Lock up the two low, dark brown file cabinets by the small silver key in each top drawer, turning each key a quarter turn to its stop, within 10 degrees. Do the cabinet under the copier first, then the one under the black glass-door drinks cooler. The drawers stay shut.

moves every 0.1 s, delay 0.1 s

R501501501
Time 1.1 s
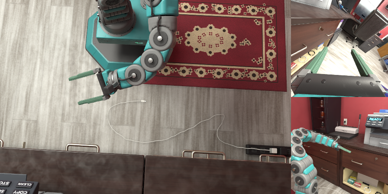C580 R438749296407531482470459586080e518707365

R497501498500498498500
R492501494500496496500
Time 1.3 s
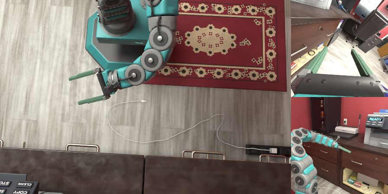C580 R438749296407532481468459586080e517707365

R485502490500493493500
R479504486501490491500
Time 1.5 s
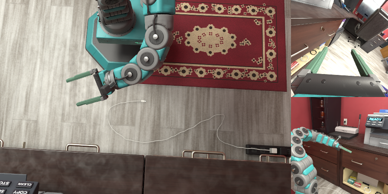C580 R435749293410537477463461584080e513704365

R475506484501487489500
R473507483500486489491
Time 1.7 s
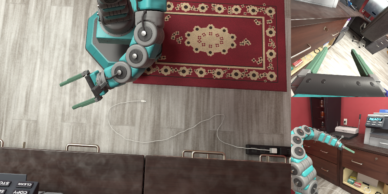C580 R429751290416544470452463580080e505699366

R473506483498485489500
R473507482497484490482
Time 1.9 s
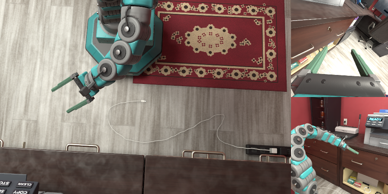C580 R423752286423551461441468575080e495695368

R473509482497484491500
R473510483496484492479
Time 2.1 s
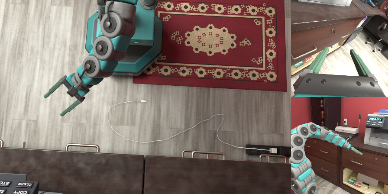C580 R417754281432555452431474568065e485692369

R473510484494483493500
R474510485493483494488
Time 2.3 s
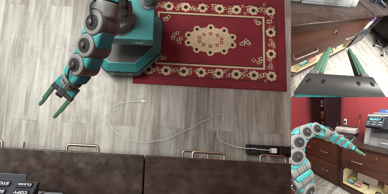C580 R410756278441557442422481560053e475691370

R475510484492483496500
R475511484490483497491
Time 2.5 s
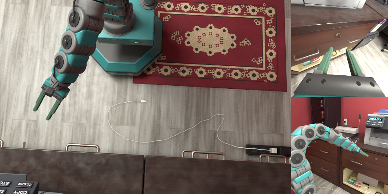C580 R405757274450555433415486551044e466691371

R476513486489484497500
R477512488488484498491
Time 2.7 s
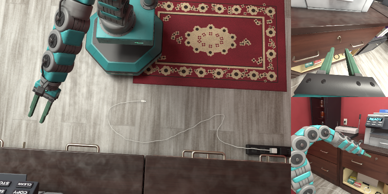C580 R399760271460551424410492542035e458693369

R479511489488485499500e443516493
R481511489487485499500e442519490
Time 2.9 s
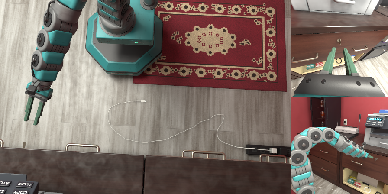C580 R394762268469544416406495533026e450696367

R482513490486486500500e443523485
R484514492485487500500
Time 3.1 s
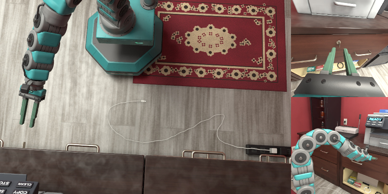C580 R390764266477536409403498524026e442700364

R487515493485488501500
R490516493484488501500
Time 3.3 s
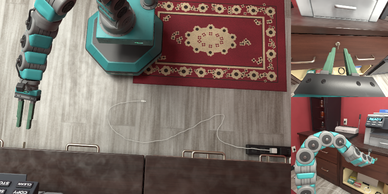C580 R387767264485526405401500516026e433706360

R495515495484490501500
R500515497485493501500
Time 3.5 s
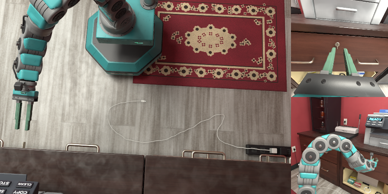C580 R385770263492515401400501508026e425712356

R504511498487496501500
R506509498490498501500e473526491
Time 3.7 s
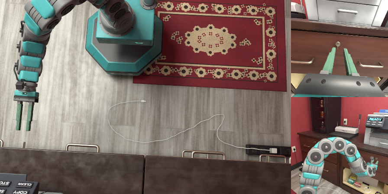C580 R386773262494505400400501506026e421718353

R505506499494499501500e479517495
hold
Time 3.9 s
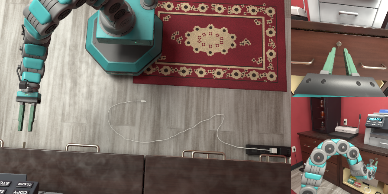C580 R387774262495501400400500505026e419721352

hold
hold
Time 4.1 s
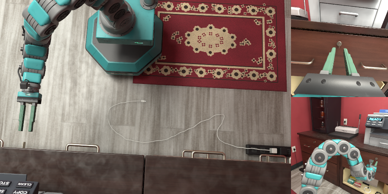C580 R387774262495500400400500505026e418721352

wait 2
R502501500
R503501501
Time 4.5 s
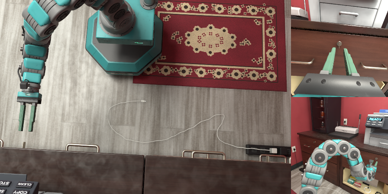C580 R387774262495500400400500505026e418721352

hold
R501501500
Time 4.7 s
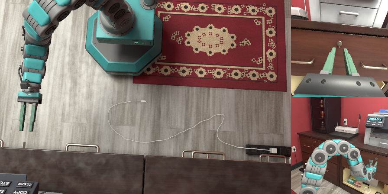C580 R388774262495500400400500505026e419721352

hold
hold
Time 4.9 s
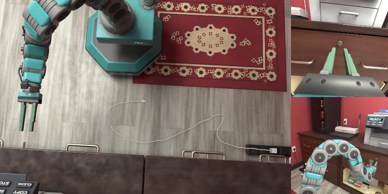C580 R387775262495500400400500505026e418722352

R501499489
R500499478500500500496
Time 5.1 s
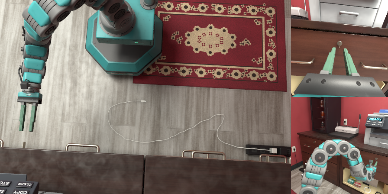C580 R387774260495500400400500505026e418722350

R499500473
R499499474500501500492e486508487
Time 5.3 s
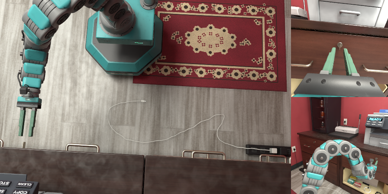C580 R387775254496501400400500504026e418723347

R500498479
R500499487
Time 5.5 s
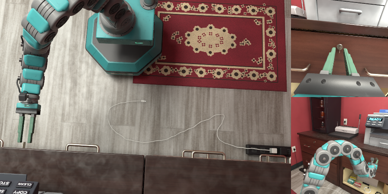C580 R387774249495500400400500505018e417723345

R501500494
hold
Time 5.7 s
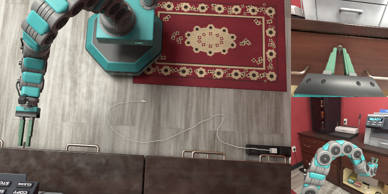C580 R387774247495500400400500505018e418724344

hold
R501500500500500501482
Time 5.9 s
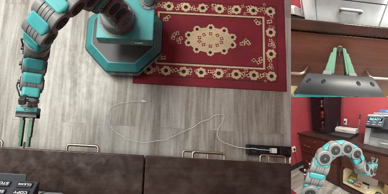C580 R387774247495500400400500505014e418724344

hold
hold
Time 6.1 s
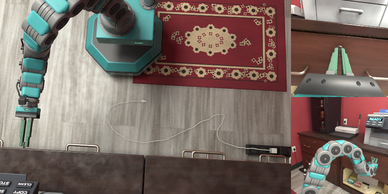C580 R387774247495500400400500505002e418724343

hold
R501501500499500499500
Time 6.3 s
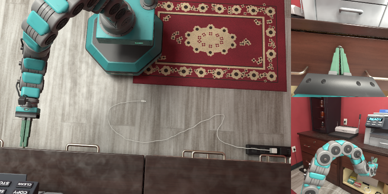C580 R387774247495500400400500505002e418724343

R501501500499500492500
R501501499499500484500
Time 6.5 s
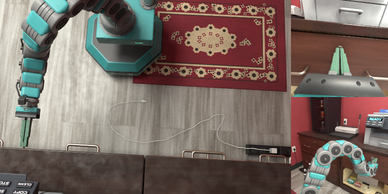C580 R387774247495500400400505505002e417724344

R501501499498500471500e470505515
R501501499497500459500
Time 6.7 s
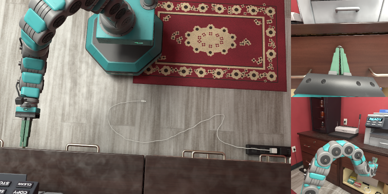C580 R386774247495500400403525505002e413724347

R501501499497500452500
R501501499497500450500e463516526
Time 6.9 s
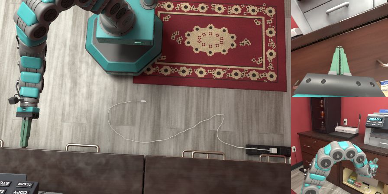C580 R386774247495501400418557504002e407725351

R502500499497500450500
R502500499496500452500
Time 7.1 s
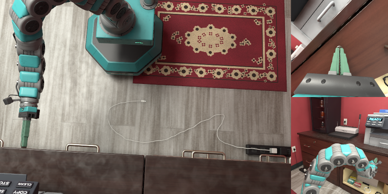C580 R386774247495501400446584503002e401727357

R502500499497501459500e477522519
R502500499498501466500
